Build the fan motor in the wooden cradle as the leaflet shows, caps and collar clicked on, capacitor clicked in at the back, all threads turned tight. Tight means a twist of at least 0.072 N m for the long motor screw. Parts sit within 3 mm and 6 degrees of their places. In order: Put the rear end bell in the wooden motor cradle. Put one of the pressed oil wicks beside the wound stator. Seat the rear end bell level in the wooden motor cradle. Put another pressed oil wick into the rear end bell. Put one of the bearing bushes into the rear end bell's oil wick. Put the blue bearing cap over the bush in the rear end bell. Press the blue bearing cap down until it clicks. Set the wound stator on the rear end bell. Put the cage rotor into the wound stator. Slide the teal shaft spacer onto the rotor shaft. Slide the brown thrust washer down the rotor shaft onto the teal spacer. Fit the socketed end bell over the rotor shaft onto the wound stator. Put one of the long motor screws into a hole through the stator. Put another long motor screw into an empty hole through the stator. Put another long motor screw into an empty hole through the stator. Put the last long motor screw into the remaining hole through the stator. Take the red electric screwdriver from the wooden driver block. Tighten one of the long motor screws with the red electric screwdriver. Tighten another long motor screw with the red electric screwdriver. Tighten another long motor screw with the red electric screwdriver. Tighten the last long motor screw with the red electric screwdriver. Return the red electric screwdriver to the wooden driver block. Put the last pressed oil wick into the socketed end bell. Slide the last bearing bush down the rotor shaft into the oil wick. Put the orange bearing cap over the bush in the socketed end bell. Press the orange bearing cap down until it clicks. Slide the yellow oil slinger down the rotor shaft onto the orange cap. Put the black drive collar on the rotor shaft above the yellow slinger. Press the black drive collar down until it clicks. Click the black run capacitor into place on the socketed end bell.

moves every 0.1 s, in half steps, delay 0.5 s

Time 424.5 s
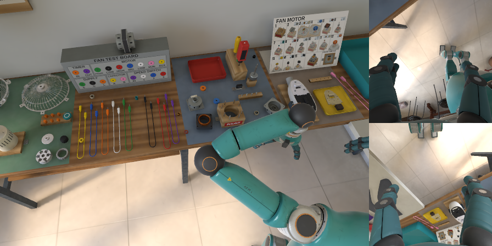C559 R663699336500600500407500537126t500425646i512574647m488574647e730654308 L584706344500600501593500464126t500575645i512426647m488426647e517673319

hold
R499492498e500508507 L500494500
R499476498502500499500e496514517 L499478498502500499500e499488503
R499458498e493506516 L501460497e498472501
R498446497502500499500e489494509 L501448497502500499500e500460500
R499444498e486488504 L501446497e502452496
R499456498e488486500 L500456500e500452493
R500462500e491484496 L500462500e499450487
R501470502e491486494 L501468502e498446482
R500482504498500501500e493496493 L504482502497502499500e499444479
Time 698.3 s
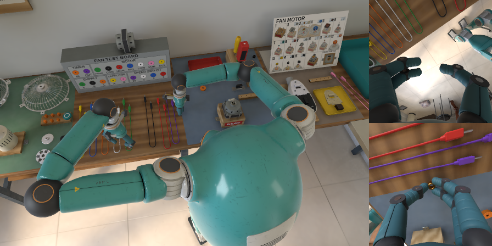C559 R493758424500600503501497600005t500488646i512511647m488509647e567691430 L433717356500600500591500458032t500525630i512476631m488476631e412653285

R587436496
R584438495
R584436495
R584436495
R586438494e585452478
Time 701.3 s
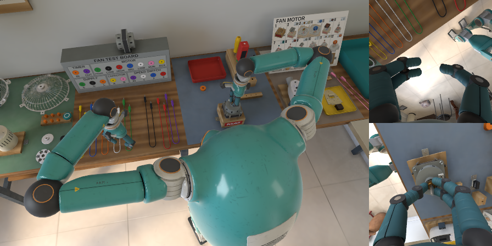C559 R556732419499600504501496600006t500487646i512511647m488510647e630672428 L433717356500600500591500458032t500525630i512476631m488476631e412652285

Rm500504501
Ri500502500
Ri500499500m500503501
hold
Rm500503501
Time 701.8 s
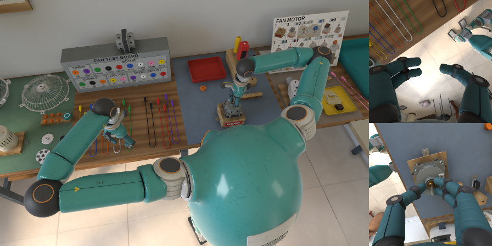C559 R556732419499600504501496600014t500483645i512515646m488513646e630672428 L433717356500600500591500458032t500525630i512476631m488476631e412652285

Rt500495500i500504500m500508501
R501498502i500504500m500509501
R500498504t500496500i500503500
R500498504t500499500m500501500
Rm500498499
Rm500497499
hold
Rt500501500m500499500
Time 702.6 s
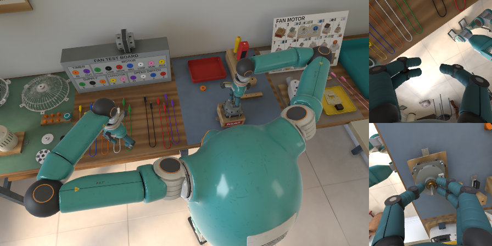C559 R556732419499600504501496600024t500479646i512520647m488522647e630672428 L433717356500600500591500458032t500525630i512476631m488476631e412652285

R501496497t500504498i500497499m500498499
R501492497t500503500i500497500m500497500
R501490497t500502500i500498500m500499500
R501492497t500503500i500498500m500498500
R499494498t500501500i500499500m500500501
Rt500503499i500497499m500497499
R500500500t500499500i500499500m500498500
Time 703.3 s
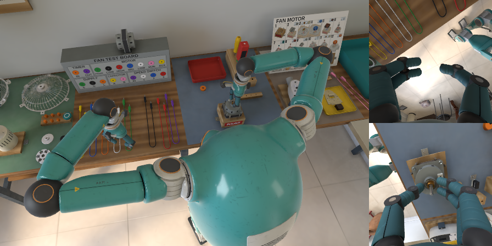C559 R556731419499600504501496600023t500480645i512520646m488520646e630672427 L433717356500600500591500458032t500525630i512476631m488476631e412652285

Rt500502500i500499500
Rt500501501i500498501m500498501
Rt500501500i500499500m500499500
Rt500503499i500497499m500497499
Rt500501500i500499500m500499500
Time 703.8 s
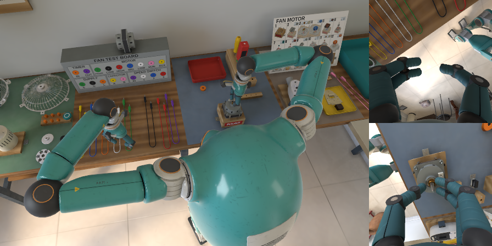C559 R556729419499600504501496600016t500484645i512516646m488518646e630671427 L433717356500600500591500458032t500525630i512476631m488476631e412652285

Rt500504499i500497499m500497499
Rt500499501i500501501m500501501
Rt500502499i500498499m500498499
Rt500500501i500499501m500498501
Rt500501500i500499500m500499500
Rt500503499i500498499m500498499
Rt500501500i500499500m500499500
Rt500502499i500498499m500498499
R500502500t500498501i500501501m500501501
R500504500t500502500i500499500m500498500
R500506500i500498500
R500508500t500501500i500498500m500498500
R500508500t500501500
Rt500499501
